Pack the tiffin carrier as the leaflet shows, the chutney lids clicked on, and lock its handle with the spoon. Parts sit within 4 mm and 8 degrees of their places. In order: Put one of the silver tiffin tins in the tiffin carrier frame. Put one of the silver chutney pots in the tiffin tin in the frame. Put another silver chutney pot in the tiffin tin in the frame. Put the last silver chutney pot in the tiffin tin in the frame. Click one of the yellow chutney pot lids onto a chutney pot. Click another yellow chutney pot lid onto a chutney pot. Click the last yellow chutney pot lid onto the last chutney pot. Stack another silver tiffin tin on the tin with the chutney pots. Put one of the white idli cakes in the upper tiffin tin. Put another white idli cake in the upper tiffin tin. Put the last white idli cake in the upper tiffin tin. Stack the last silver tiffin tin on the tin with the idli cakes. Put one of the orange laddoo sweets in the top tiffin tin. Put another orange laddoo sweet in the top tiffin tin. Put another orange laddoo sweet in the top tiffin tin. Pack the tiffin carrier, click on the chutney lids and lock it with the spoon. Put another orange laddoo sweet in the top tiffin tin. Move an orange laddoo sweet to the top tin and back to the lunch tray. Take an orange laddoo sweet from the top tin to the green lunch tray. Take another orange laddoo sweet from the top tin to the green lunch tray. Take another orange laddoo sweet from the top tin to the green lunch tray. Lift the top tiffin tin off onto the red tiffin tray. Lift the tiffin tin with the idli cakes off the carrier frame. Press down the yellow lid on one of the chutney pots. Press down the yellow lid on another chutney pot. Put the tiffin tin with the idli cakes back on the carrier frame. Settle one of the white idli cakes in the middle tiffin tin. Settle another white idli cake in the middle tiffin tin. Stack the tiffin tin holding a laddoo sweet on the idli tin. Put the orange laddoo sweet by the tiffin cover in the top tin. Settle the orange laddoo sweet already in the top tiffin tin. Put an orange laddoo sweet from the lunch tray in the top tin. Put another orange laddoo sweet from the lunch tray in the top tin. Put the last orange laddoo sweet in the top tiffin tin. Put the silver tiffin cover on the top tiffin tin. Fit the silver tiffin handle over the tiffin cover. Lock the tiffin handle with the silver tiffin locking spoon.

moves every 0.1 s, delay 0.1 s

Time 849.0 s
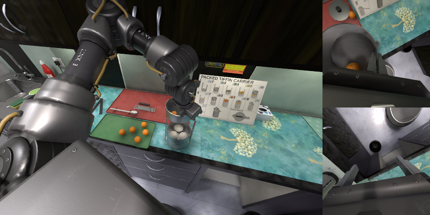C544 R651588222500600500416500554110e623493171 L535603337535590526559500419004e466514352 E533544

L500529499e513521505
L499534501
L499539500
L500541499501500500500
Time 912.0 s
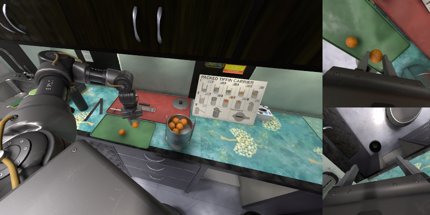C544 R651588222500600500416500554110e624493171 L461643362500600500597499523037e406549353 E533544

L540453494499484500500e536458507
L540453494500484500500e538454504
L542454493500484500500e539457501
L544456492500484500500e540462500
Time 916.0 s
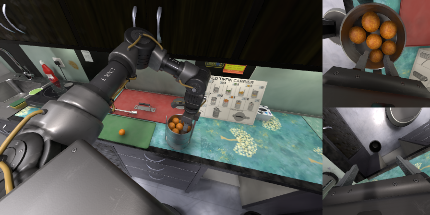C544 R651588222500600500416500554110e623493171 L535631346500600500549500587047e480534355 E533544

L499495500500500500492
L499489500
L497482499
L496475499
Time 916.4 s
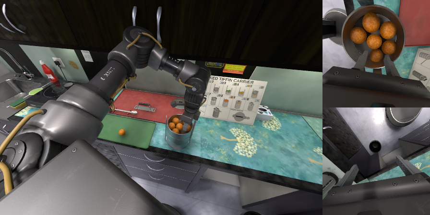C544 R651588222500600500416500554110e623493171 L534630346500600500549500587044e480533355 E533544

L496472499
L489472501499501500500
L477473504499503499500
L463476507499506499500e457480505
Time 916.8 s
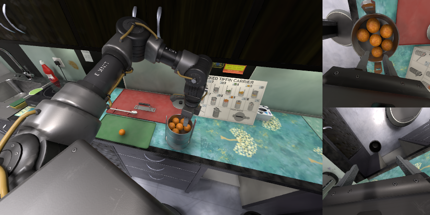C544 R651588222500600500416500554110e623493171 L532620346500600500549500587039e476527354 E533544

L451479509499507499500
L444484509499508499500
L442491509499508500500
L441500509500508501500
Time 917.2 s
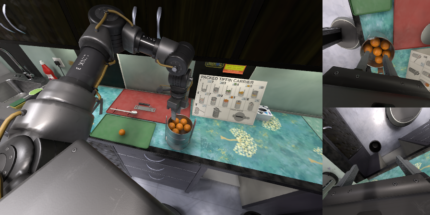C544 R651588222500600500416500554110e624493171 L516611349502600499556500583039e457521356 E533544

L442509509500507501500e446506500
L444517507501507501500
L446524505501508501500
L447529504501509501500
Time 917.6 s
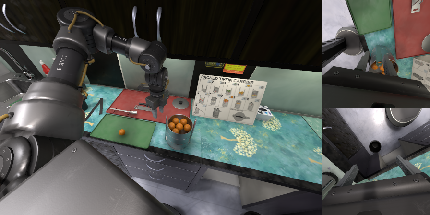C544 R651588222500600500416500554110e624493171 L493614352502600499564500577039e435523357 E533544

L448532504500510501500
L449533504500511501500
L450532503500511501500e455524490
L449533503500511500500e454524486
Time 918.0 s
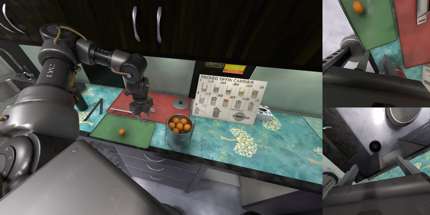C544 R651588222500600500416500554110e624493171 L474625354501600500574500567039e417533355 E533544

L450532503500511500500
L451532503500511500500
L450532503501511500500e457531477
L455530503501510500500e459530476
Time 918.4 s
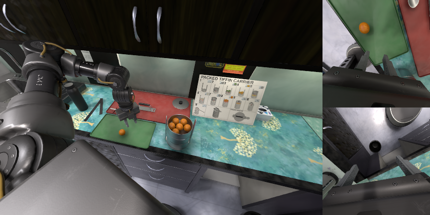C544 R651588222500600500416500554110e624493171 L454638355500600499583500556039e400542349 E533544

L461525503501508500500e468526478
L472518502501506501500e477517484
L482510501
L492505501500502500500
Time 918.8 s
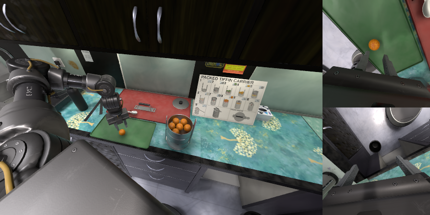C544 R651588222500600500416500554110e624493171 L439648356500600500589500546039e387552341 E533544

hold
L500500500500500500500
hold
L500500500
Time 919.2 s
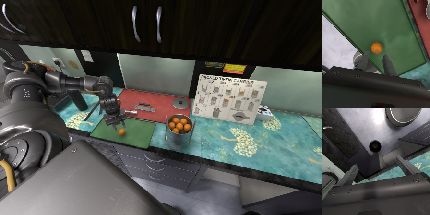C544 R651588222500600500416500554110e623493171 L437649356500600500590500545039e385553339 E533544

L500501500500500500509
L500502500
L500505500
L500511500
Re500500499 L500518500e503509503
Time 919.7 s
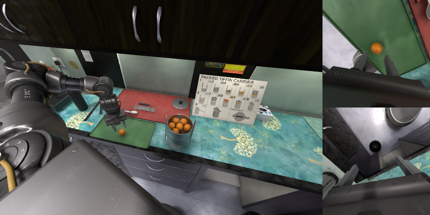C544 R651588222500600500416500554110e623493171 L437650356500600500590500545048e385553340 E533544

L500521500
L500521500
L500515500
L500509500
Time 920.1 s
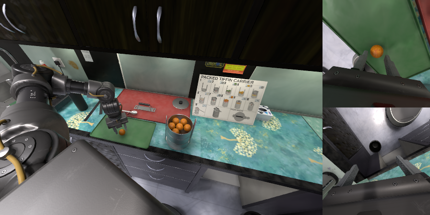C544 R651588222500600500416500554110e624493170 L437657356500600500590500545048e387556341 E533544

hold
hold
hold
L500500500500500500486
hold
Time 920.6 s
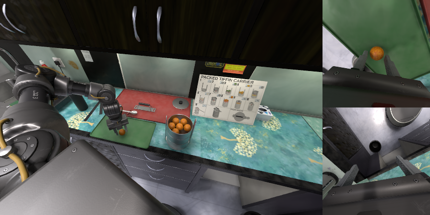C544 R651588222500600500416500554110e624493171 L437660356500600500590500545048e388557342 E533544

hold
hold
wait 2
L500498500500500500496
L500495500
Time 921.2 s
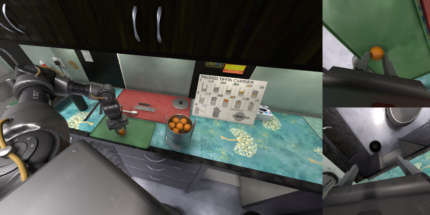C544 R651588222500600500416500554110e624493171 L437660356500600500590500545037e388557342 E533544

L502488499
L507479498
L517470495500501500500
L530465492
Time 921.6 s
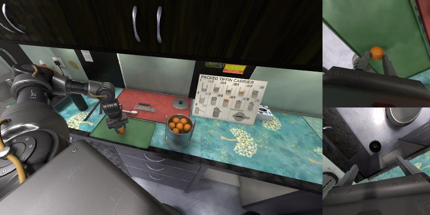C544 R651588222500600500416500554110e624493171 L438656356500600500590500545037e387556341 E533544

L540463488500502501500
L546463487500502501500
L548463486499502500500e542476524
L549464486499502500500e548465523
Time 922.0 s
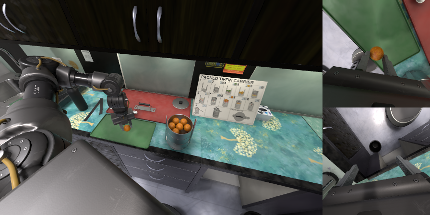C544 R651588222500600500416500554110e624493171 L451642352500600501590500543037e396551347 E533544

L550465485e552463521
L550467484500501500500e555465517
L551469483e555465513
L552471483e559461507
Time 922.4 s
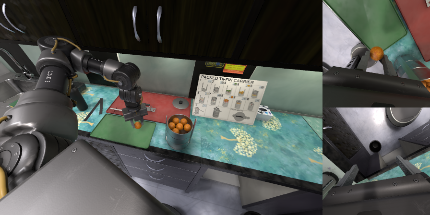C544 R651588222500600500416500554110e624492171 L470628346500600500591500541037e415538356 E533544

L554473483499501500500
L554477482
L556481482
L558487485500501499500
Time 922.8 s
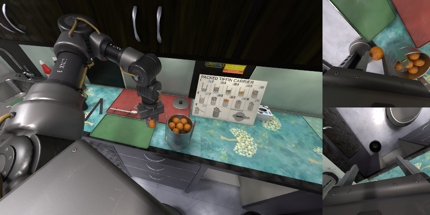C544 R651588222500600500416500554110e623493171 L491618340499600500592501540037e438525358 E533544

L559494490500502499500e560491494
L561501495
L557505500500502500500
L548507503
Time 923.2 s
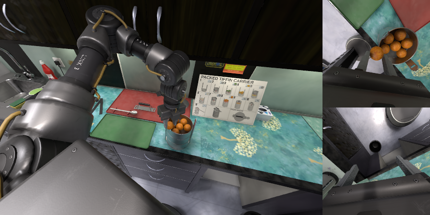C544 R651588222500600500416500554110e624493171 L513615335500600500592501539037e461521356 E533544

L535506504500502499500
L521504503
L509502502
hold
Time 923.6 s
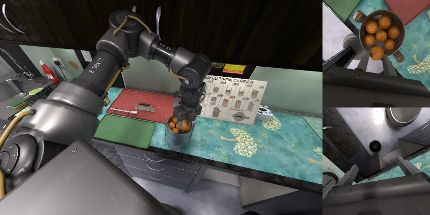C544 R651588222500600500416500554110e623493171 L528617336499600499593501537037e474524354 E533544

hold
hold
hold
L500502500
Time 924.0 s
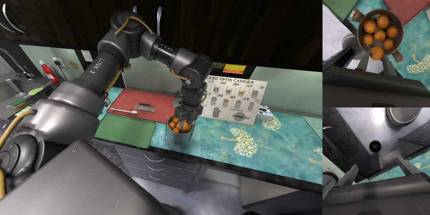C544 R651588222500600500416500554110e624493171 L529617337500600500593500537037e475524354 E533544

L500506500
L500514500
L500520500
L501523499
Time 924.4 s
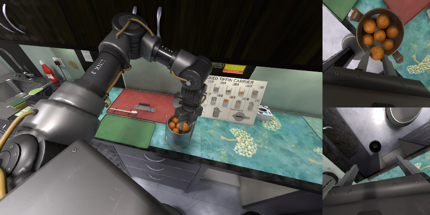C544 R651588222500600500416500554110e624493171 L529620337500600500593500537037e476526354 E533544

L501523499
L500519498e506511501
L500514499
L500509499
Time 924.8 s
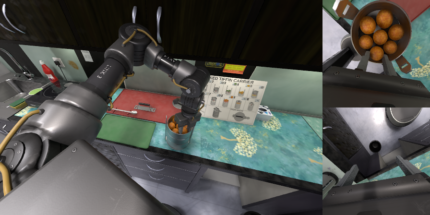C544 R651588222500600500416500554110e623493170 L529628336500600500593500537037e478532355 E533544

L499506500
L499503500
hold
L500500500
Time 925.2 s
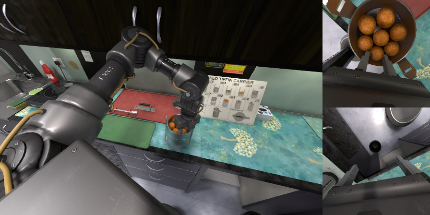C544 R651588222500600500416500554110e624493171 L529631336500600500593500537037e478534355 E533544

hold
hold
L500500500500500500510
hold
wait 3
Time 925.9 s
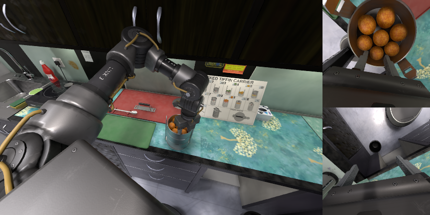C544 R651588222500600500416500554110e624493171 L529631336500600500593500537047e479534355 E533544

L500500500500500500492
hold
hold
L500498500
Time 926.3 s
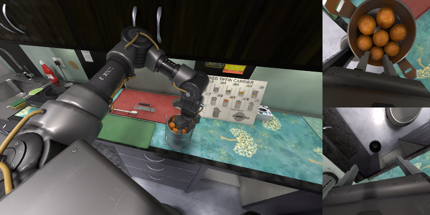C544 R651588222500600500416500554110e624493171 L530631336500600500593500537039e479534355 E533544

L499495500
L499491501
L498486502
L499481503
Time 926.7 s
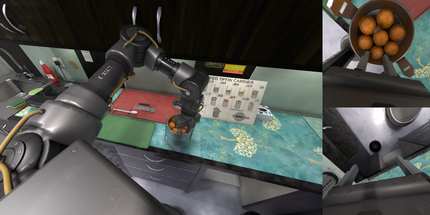C544 R651588222500600500416500554110e624493171 L529629336500600500593500537039e478533355 E533544

L499479502
L500482501
L500487500
L500493500
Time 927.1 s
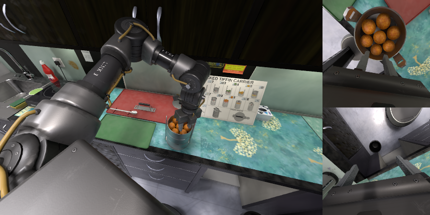C544 R651588222500600500416500554110e624493171 L529622337500600500593500537039e476528355 E533544

hold
hold
hold
L500499504501501500506
L500498511503502501500
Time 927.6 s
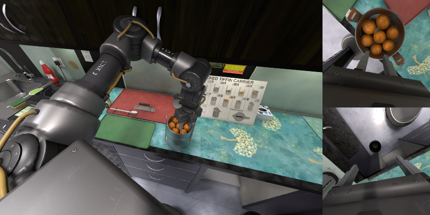C544 R651588222500600500416500554110e624493171 L529621337500600500593500537039e476527354 E533544

L500496526506504502500
L501494541510507503500e507488493
L501494555514510504500
L501497564517512505500
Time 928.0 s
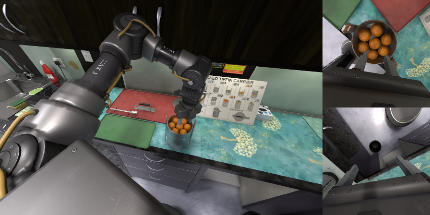C544 R651588222500600500416500554110e624493171 L529619346498600507595500532045e477525353 E533544

L500505566518513505500
L500513565519514504500
L500525560519515502500
L501534556519516501500e501534510
